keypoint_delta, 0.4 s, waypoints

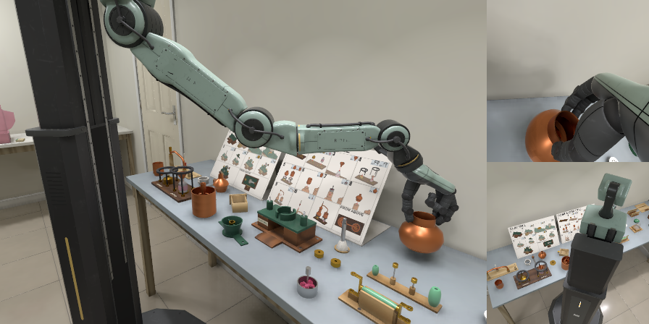R 492 361 711, 0 100 0, 100 0 -9, 50, tips 20 22 149, 31 90 150, 8 91 150, -13 51 67. Base. Camera 486, 0 27 96, 100 1 0

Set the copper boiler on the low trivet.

R408412500513499495485499507t502525495i499487498m500487497r500500500
